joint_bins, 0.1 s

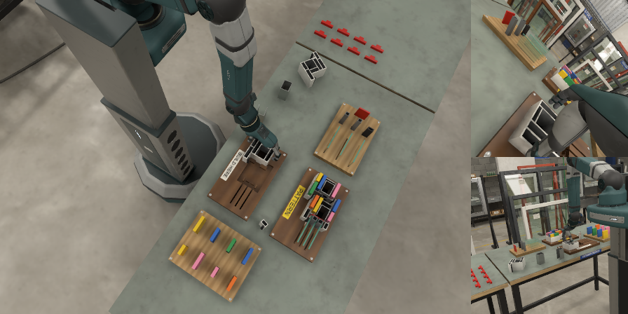R joints 97 59 118 -35 -8, 10 -477 925, -8 0 -100, -1 -100 0, 93, tips 15 -7 124, 21 101 125, 4 100 126. Torso joints 862. Base. Camera -391 -596 1960, 29 17 -94, 54 -84 2

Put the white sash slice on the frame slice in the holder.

127 121 132 133 136 247 128 128 128 128 128 128 128 128 128 128 128 128 128
